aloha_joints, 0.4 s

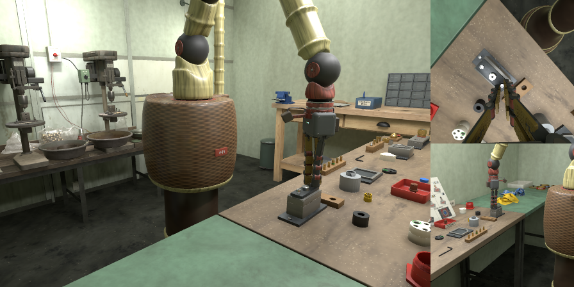R joints 2 28 35 88 0 28 -54, 595 -23 906, 1 0 -100, -78 63 0, 8. Torso joints 341. Base. Camera 963 -682 1174, -74 63 -23, 65 76 -1
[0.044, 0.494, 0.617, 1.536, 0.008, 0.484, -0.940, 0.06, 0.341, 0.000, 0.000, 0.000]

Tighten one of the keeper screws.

[0.044, 0.502, 0.615, 1.526, -0.008, 0.490, -0.340, 0.00, 0.341, 0.000, 0.000, 0.000]
